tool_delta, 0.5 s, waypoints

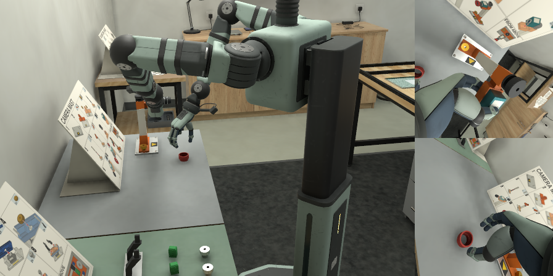R -109 640 1355, 1 100 2, -82 2 -57, 49, tips 13 9 104, 20 71 105, 5 71 105, -8 33 55. L -218 527 1477, -4 -1 100, 3 -100 -1, 33, tips 12 -15 104, 20 -60 106, 5 -60 105, -8 -37 47. Base. Camera 710, -1 42 91, 100 3 0

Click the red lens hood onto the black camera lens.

R502504551499501500501t500500500i500500500m500500500r500500500 L500501500500500500485t503466488i498520494m500518492r500500500 B500500500
